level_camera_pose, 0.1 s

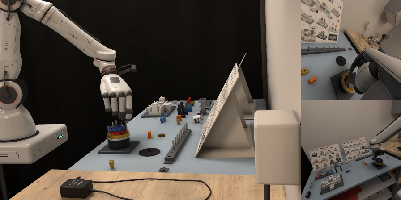R -124 328 1301, 2 99 -11, 33 -11 -94, 0, tips 24 55 155, 26 78 157, 9 64 90, -14 61 80, -31 59 73. Base. Camera 424, -2 19 98, 100 9 0
R469582575502599489533489406000t500500500i500500500m500500500r500500500l500500500 B500500500

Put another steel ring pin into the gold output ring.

R469583575t500504498i500496498l501500500
